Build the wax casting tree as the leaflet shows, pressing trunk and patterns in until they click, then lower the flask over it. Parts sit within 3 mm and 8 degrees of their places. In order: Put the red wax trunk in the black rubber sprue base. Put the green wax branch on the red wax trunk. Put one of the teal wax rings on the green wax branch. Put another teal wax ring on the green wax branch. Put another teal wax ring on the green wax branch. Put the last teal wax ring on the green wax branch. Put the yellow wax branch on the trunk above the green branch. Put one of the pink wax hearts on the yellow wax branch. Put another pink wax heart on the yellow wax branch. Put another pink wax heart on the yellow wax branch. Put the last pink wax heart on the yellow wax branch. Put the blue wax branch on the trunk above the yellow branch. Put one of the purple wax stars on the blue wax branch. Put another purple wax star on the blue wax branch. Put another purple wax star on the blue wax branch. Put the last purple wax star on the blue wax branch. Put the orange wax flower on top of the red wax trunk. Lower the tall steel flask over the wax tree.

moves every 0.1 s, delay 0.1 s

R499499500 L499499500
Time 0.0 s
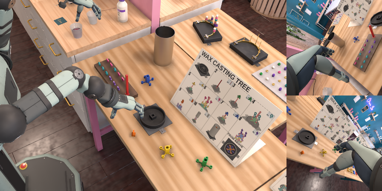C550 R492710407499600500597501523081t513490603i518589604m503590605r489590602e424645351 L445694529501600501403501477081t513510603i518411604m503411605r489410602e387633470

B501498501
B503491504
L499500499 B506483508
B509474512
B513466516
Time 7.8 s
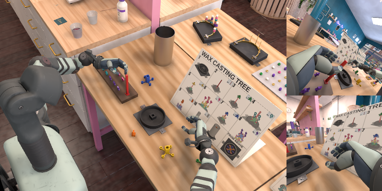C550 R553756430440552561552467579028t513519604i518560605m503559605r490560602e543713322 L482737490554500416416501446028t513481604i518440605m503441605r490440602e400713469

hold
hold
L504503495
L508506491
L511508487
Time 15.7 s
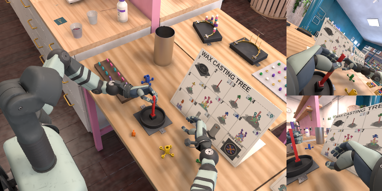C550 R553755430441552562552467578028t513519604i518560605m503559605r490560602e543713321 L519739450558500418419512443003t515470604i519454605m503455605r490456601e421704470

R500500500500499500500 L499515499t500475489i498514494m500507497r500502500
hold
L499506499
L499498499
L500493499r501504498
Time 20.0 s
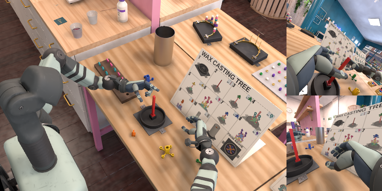C550 R553755430440552561552467579028t513519604i518560605m503559605r490560602e543713321 L514739457558501418419511443055t513506605i514415605m504462574r491465573e416703470

Lt500503499m501502494r500501491
Lm500500497r500500496
Lr500499498
hold
Rt500497501i500504501m500497498r500499500
Rt500488502i498514502m500486489r500489494
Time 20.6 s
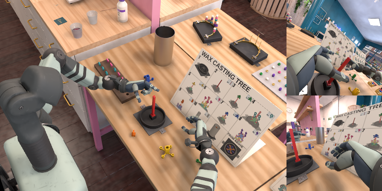C550 R553755430440552561552467579029t513519604i518560605m503559605r490560602e543713321 L514739457558501418419511443059t513510603i513415605m505463563r492466556e416703470

Rt500479501i496521501m501478473r501478480
Rt500476498i495523497m502482466r502476464
Rt500483497m501492474r502487462
Ri499507498m501500486r501497476
Rm500500493
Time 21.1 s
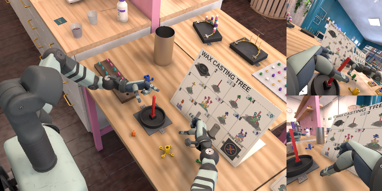C550 R553755430440552561552467579054t512493604i513584605m505536570r491533566e543713321 L514739457558501418419511443059t513510603i513415605m505463563r492466556e416703470

Rm500500496r500500497
hold
hold
R504498492499500500500t501506501i500499500 L498499501502500501500t500494501i499502500
R510497484497499501500t500510501i499495501 L495499505505499504500t500490501i499505500
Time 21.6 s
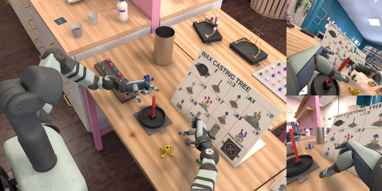C550 R553755430440552561552467579060t512490603i513589604m505537562r492534556e543713321 L514739457558501418419511443059t513510603i513415605m505463563r492466556e416703470

R518496472494499502500t500512501i500492501 L491500509509499507500t500488501i500507500
R524495462492498502500t500511500i500491501 L489500513512499510500t500489500i500507499
R527493457491497503500t500511500i500490500 L488500515513499511500t500489500
R529494456490497503500t500511500i500490500 L487501516514498512500t500489500i500506499
R529494456490497503500i500490500 L487502517514498512500t500489500i500508500
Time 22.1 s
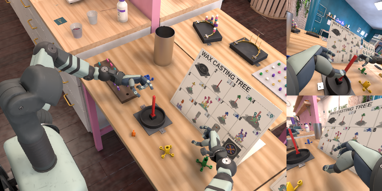C550 R564753412436557552550480584036t513508604i513575605m505537562r492534556e544707313 L509741464557526422419509443035t513493604i513427605m505463563r492466556e410694469

R529495456490498503500t500505500i500490500 L487501517514499512500t500489500i500510500
R528495458491498502500i500494500 L487501517514499512500t500491500i500510500
R524496462492497502500t500502500i500495500 L488501516514498512500t500491500i500511500
R514502474493498502500t500503500i500496500 L488501516514498512500t500492500i500511500
R503510486495499501500i500496500 L487502516514499512500t500495499i500507499m500500499r500500499
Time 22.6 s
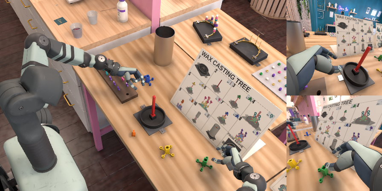C550 R579751390431561539547497588023t513515604i513564605m505536562r492534556e544703307 L502743475551556435419506441013t513478605i513442606m505464563r492466556e406681465

R494513496t501515497i501485497m500500498r500500498 L487502517514499512500t500501500i500501500
R491512501t500501500i500499500m500500501r500500499 L487502517514499512500t500499500i500502500
R494507502i500504501m500500501r500500501 L488502516514498512500t500494498i501508498
Rr500500501 L488502516514498512500t500500501i500501500m500500501r500500501
R499499500 L488502516514499512500t500499500i500502500
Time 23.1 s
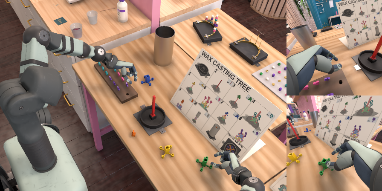C550 R577757389430562537546500589015t513520604i513559605m505536562r492534555e544705307 L495745484539579452420504440005t513474604i513449605m505464562r492466555e410668459

L488502516514499512500t501491497i501508497m500500498r500500499
L488502516514498512500t500501500i500498500m500499500r500500499
L487503515514498512500t499503501m500500501r500500501
L488503516515498512500t499505502i499494502m500500501r500500501
L488503516515499513500
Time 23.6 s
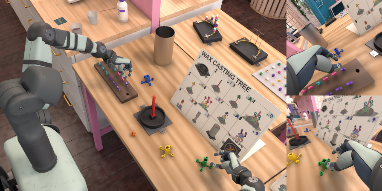C550 R577757389431562537546500589019t512517604i513562606m505536563r492534556e544705307 L488747495519596479421502438005t512473604i513449605m505463563r492466556e418660453

L488503516514499513500
L488503516514498512500
L488503516514498511500
L488504516514499512500
L487504516514499512500
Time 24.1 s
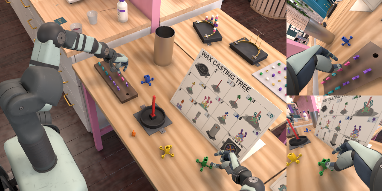C550 R577757389431562537546500589019t512517604i513562606m505536563r492534556e544705307 L482749504499600503423501436006t512474605i513448605m505463562r492466556e429655447

L488504516514498512500
L488504516514498512500
L488504516514498512500
L489504515513499511500
L491505512512499509500
